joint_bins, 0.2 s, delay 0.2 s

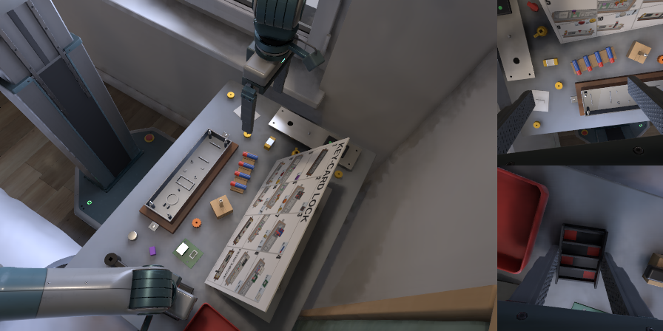R joints 31 34 -55 78 -134 76 -63, 561 -294 20, 0 0 -100, -99 -13 0, 57. L joints 61 34 -72 113 68 -99 73, 529 143 297, 0 0 -100, 0 -100 0, 128. Torso joints 888. Base. Camera 704 -260 852, -20 41 -89, 85 52 5

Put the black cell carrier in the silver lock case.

128 129 127 150 126 142 127 95 128 128 128 128 128 128 128 255 128 128 128 128
